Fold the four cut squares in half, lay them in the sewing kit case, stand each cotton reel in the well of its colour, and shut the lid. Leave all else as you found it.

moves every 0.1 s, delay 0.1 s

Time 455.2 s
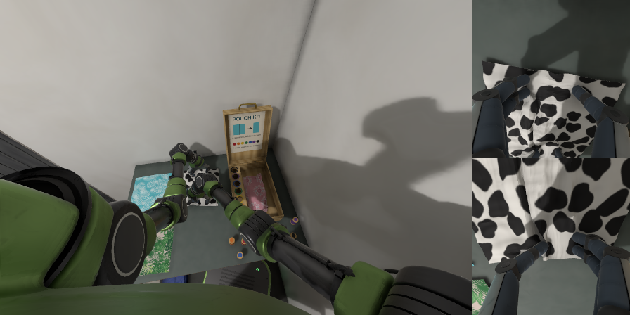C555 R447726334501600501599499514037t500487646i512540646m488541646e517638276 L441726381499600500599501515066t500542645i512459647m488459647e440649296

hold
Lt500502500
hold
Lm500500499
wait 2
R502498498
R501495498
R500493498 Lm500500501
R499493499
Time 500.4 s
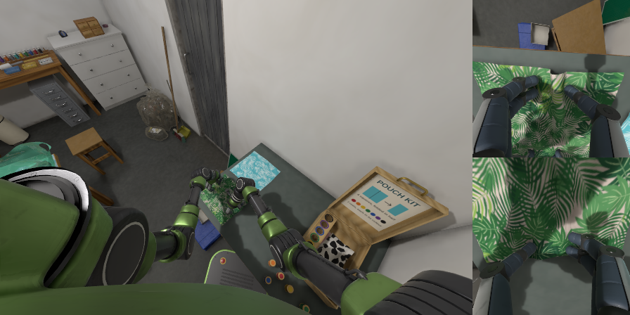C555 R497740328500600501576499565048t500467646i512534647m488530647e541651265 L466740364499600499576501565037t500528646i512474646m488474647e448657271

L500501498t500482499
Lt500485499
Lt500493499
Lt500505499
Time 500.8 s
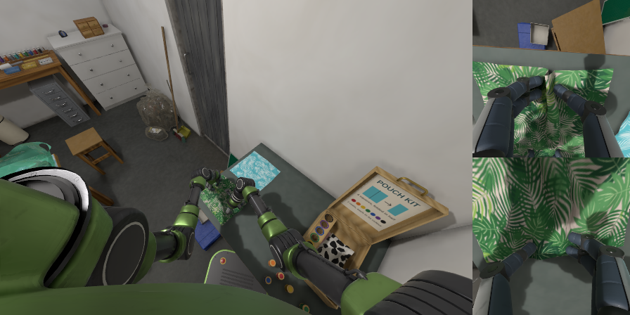C555 R497740328500600501576499565048t500467646i512534647m488530647e541651265 L466741364499600500576501565015t500510645i512478646m488478646e448657271

Lt500513500
hold
Lt500507501
Lt500504501
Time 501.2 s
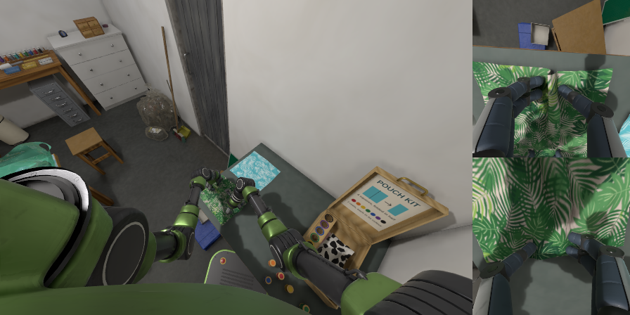C555 R497740328500600501576499565048t500467645i512534647m488530647e541651265 L465741364499600499576501565024t500521645i512479646m488479646e448657271

Lt500505502
Lt500506502
Lt500507503
Rt500505500m500494500 Lt500508503
Rt500510500i500487500m500491500 Lt500508502
Lt500509501
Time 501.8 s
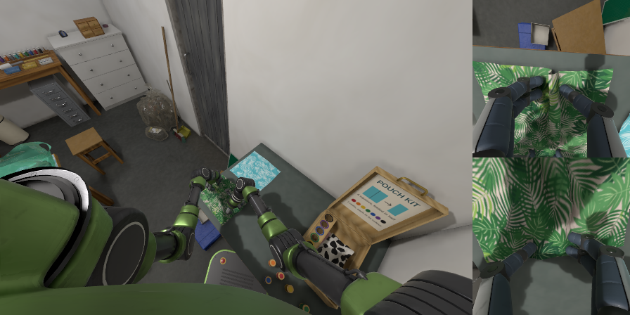C555 R497740328500600501576499565047t500468646i512534647m488529647e541651265 L465740364499600500576501565026t500522646i512479646m488479646e448657271

hold
Ri500491499 Lt500507500
Lt500505500
Lt500503500
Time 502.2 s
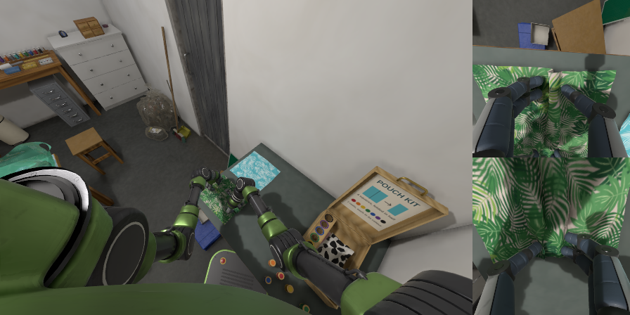C555 R497740328500600501576499565032t500477646i512529648m488523647e541651265 L465740364499600500576501565028t500524646i512479646m488479646e448657271

Lt500500501
Lt500498501
Lt500496501
Lt500495501
R500502497 Lt500494500
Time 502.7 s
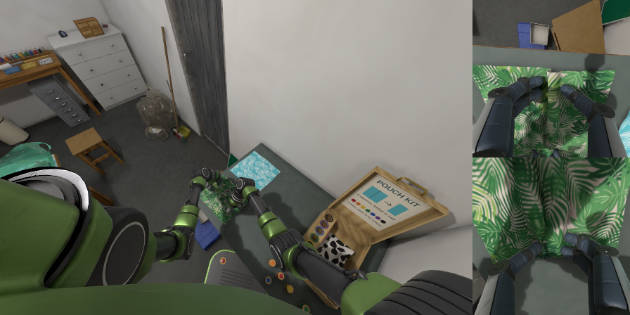C555 R497740328500600501576499565031t500477646i512529648m488522647e541651265 L466740364499600500576501565027t500523646i512479646m488479646e448657271

hold
Lt500495498
Lt500497497
Lt500492498i500507500m500507500
Lt500490499
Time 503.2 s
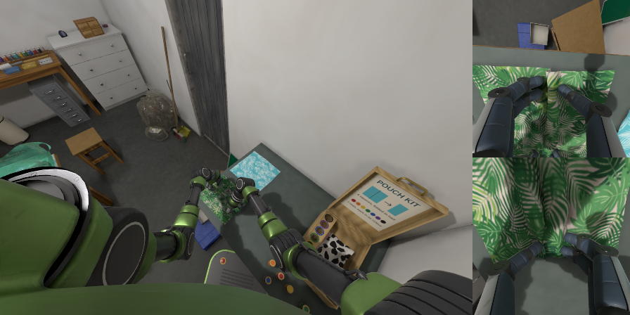C555 R497740328500600501576499565031t500477646i512528648m488522647e541651265 L466741364499600500576501565023t500519645i512479646m488479646e448657271

Lt500496501
Lt500501501i500504500
Lt500504501
hold
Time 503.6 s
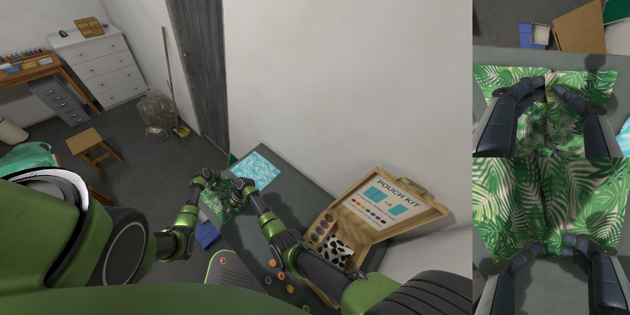C555 R497740328501600501576499565030t500478645i512527648m488522647e541651265 L465741364499600499576502565012t500512645i512482647m488484646e448657271

hold
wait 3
Rt500507500i500488499m500492500
L501501500500500499500
hold
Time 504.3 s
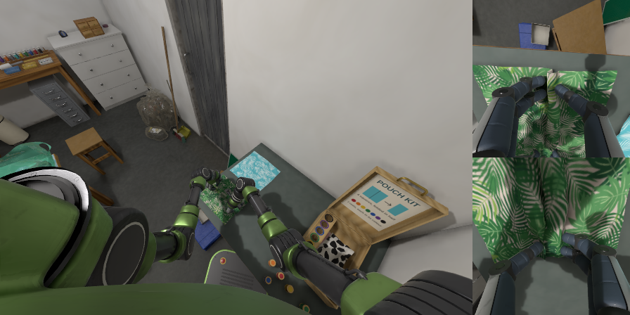C555 R497740328500600501576499565024t500480646i512522647m488520647e541651265 L465740364498600499576502565013t500514645i512482647m488485646e448657271

hold
hold
Rm500495499
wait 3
Lt500496500i500509499m500505500
hold
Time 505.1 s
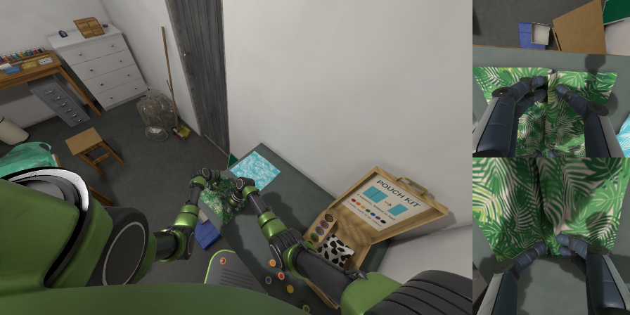C555 R497740328501600501576499565016t500484645i512516647m488520648e541651265 L465740364499600499576502565014t500514645i512482647m488485646e448657271

hold
hold
Li500508499
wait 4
Rt500505500i500494500m500490499
hold
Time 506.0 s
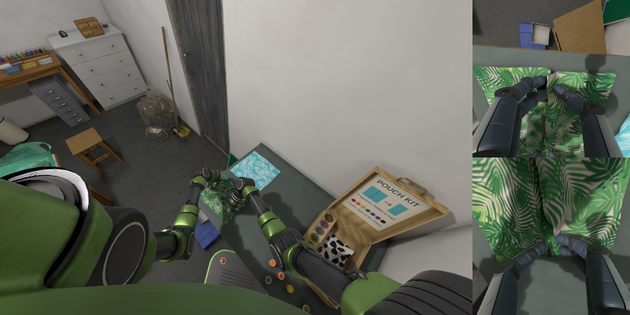C555 R497740328501600501576499565016t500484645i512516647m488519648e541651266 L465740364498600499575502566007t500510645i512482648m488490646e448657271

hold
hold
hold
hold
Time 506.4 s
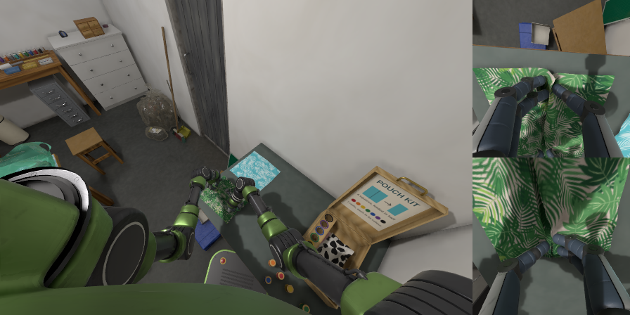C555 R497740328501600501576499565007t500489645i512510647m488516648e541651266 L465740364498600499575502566007t500510645i512482648m488490646e448657271

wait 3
L501501500
L501499500
L501497500501500498500
L501496499502500498500
hold
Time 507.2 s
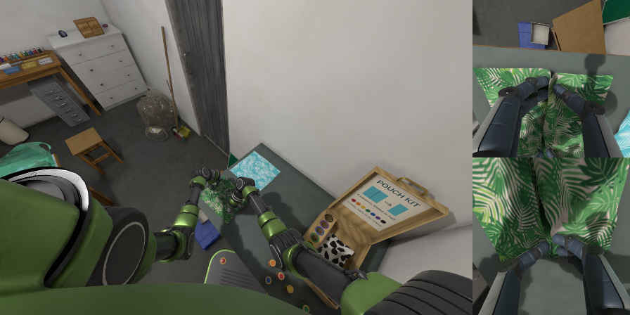C555 R497740328501600501576499565006t500489645i512510647m488515648e541651265 L465740364499600499576501566004t500510645i512489647m488490646e448657271

L500497498
hold
hold
hold
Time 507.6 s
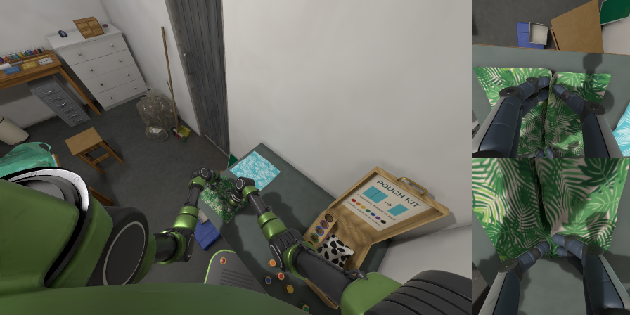C555 R497740328501600501576499565006t500489645i512510647m488515648e541651265 L465739364500600501576499565003t500510645i512490647m488490646e448657269

Li500489500m500490501
Lm500487500
Li500488499m500487500
Li500486500m500486500
Li500485500m500485500
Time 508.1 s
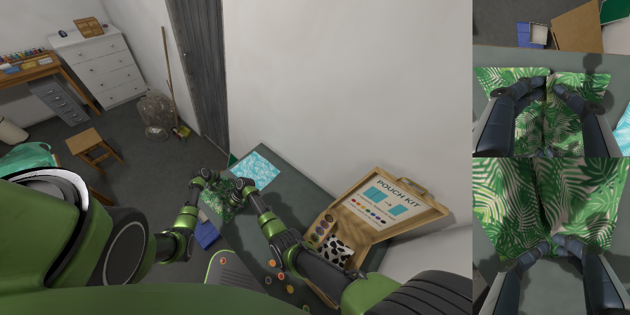C555 R497740328501600501576499565006t500489645i512510647m488515648e541651265 L465739364500600501576499566013t500510645i512480647m488480646e448657269

Li500487500m500488500
hold
hold
hold
